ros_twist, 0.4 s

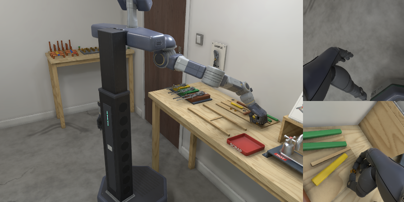R 429 -633 854, 0 0 -100, 26 -97 0, 3, tips 18 33 106, 19 59 108, 6 44 68, -10 40 61, -21 40 55. L 107 468 496, -9 -47 -88, -15 -87 48, 96, tips 15 12 123, 21 -106 124, 4 -106 125, -13 -107 122, -28 -104 102. Base. Camera -947 -1185 1612, 63 66 -41, 72 -69 0

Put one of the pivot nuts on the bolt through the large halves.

right_twist: {linear: {x: 0.001, y: 0.000, z: 0.006}, angular: {x: 0.00, y: 0.00, z: 0.00}}
right_gripper: {position: 0.000}
right_thumb: {thumb_x: 0.000, thumb_y: 0.000, thumb_z: 0.000}
right_index: {index_x: 0.000, index_y: 0.000, index_z: 0.000}
right_middle: {middle_x: 0.000, middle_y: 0.000, middle_z: -0.008}
right_ring: {ring_x: 0.000, ring_y: 0.002, ring_z: -0.003}
right_little: {little_x: -0.001, little_y: 0.003, little_z: -0.005}
left_twist: {linear: {x: 0.000, y: 0.000, z: 0.000}, angular: {x: 0.00, y: 0.00, z: 0.00}}
left_gripper: {position: 0.096}
left_thumb: {thumb_x: 0.000, thumb_y: 0.000, thumb_z: 0.000}
left_index: {index_x: 0.000, index_y: 0.000, index_z: 0.000}
left_middle: {middle_x: 0.000, middle_y: 0.000, middle_z: 0.000}
left_ring: {ring_x: 0.000, ring_y: 0.000, ring_z: 0.000}
left_little: {little_x: 0.000, little_y: 0.000, little_z: 0.000}
cmd_vel: {linear: {x: 0.000, y: 0.000}, angular: {z: 0.000}}
